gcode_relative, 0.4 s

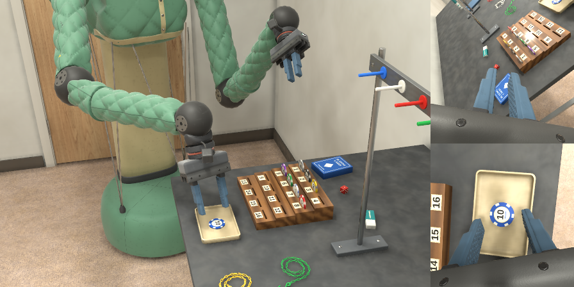R 1082 -131 52, 39 3 -92, 8 -100 0, 51. L 848 216 238, 82 -29 -49, -56 -48 -67, 17. Camera 2045 -497 774, -82 32 -47, 38 92 -4

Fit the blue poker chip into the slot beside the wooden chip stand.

T1 G91 G1 X11.8 Y3.3 Z-28.2
T2 G91 G1 X0.3 Y0.0 Z0.3
